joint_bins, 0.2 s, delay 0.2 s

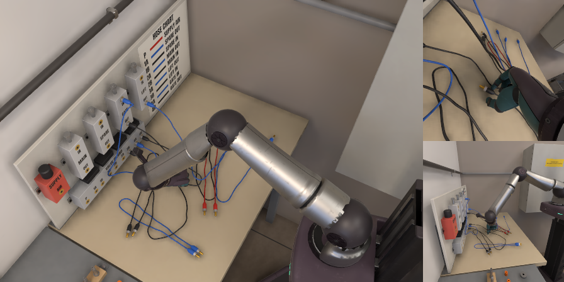R joints 19 71 18 71 119 -69 -18, 577 -197 15, 15 -13 -98, -64 -77 0, 12, tips 15 28 124, 15 65 125, 6 44 74, -10 40 66, -21 39 60. Torso joints 791. Base. Camera 245 507 1280, 16 -57 -80, -96 -27 0

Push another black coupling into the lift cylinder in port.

128 130 127 123 128 127 127 32 128 128 128 128 128 128 128 128 128 128 128 128 128 128 128 128 128 128 128
